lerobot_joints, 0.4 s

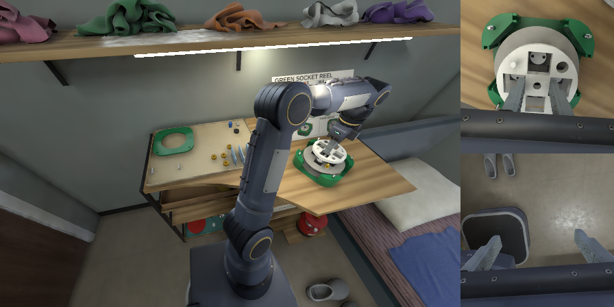R joints -12 -5 -24 109 -23 72 -5, 329 -348 842, 0 0 -100, 0 -100 0, 110. L joints 19 16 4 75 -21 84 103, 454 413 885, 0 0 -100, 90 45 0, 35. Torso joints 295. Base. Head 78 47. Camera -12 78 1309, 13 67 -73, 98 -20 0
{"right_j1.pos": -12.4, "right_j2.pos": -4.9, "right_j3.pos": -24.0, "right_j4.pos": 109.5, "right_j5.pos": -22.7, "right_j6.pos": 72.3, "right_j7.pos": -5.0, "right_grip.pos": 100, "left_j1.pos": 18.6, "left_j2.pos": 16.3, "left_j3.pos": 4.3, "left_j4.pos": 74.7, "left_j5.pos": -20.8, "left_j6.pos": 84.0, "left_j7.pos": 103.2, "left_grip.pos": 32, "t1.pos": 295.2, "forward.pos": 0.0, "left.pos": 0.0, "turn_left.pos": 0.0, "pan.pos": 78.5, "tilt.pos": 47.0}

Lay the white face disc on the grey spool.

{"right_j1.pos": -12.4, "right_j2.pos": -4.9, "right_j3.pos": -24.0, "right_j4.pos": 109.4, "right_j5.pos": -22.7, "right_j6.pos": 72.3, "right_j7.pos": -5.0, "right_grip.pos": 100, "left_j1.pos": 18.9, "left_j2.pos": 16.2, "left_j3.pos": 4.1, "left_j4.pos": 75.9, "left_j5.pos": -20.7, "left_j6.pos": 82.6, "left_j7.pos": 103.0, "left_grip.pos": 28, "t1.pos": 295.2, "forward.pos": 0.1, "left.pos": 0.0, "turn_left.pos": 0.0, "pan.pos": 78.4, "tilt.pos": 47.0}
